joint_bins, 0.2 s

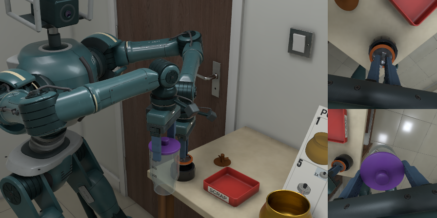R joints 110 32 -95 94 -73 95 -122, 466 -125 214, 0 0 -100, 5 -100 0, 82. L joints 100 27 -104 103 -83 79 -98, 431 75 83, 0 0 -100, 14 -99 0, 12. Torso joints 386. Base. Camera 903 -986 781, -41 81 -43, 89 45 -1

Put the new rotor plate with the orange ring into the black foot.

128 128 128 128 128 128 128 163 128 128 128 129 127 127 128 17 128 128 128 128
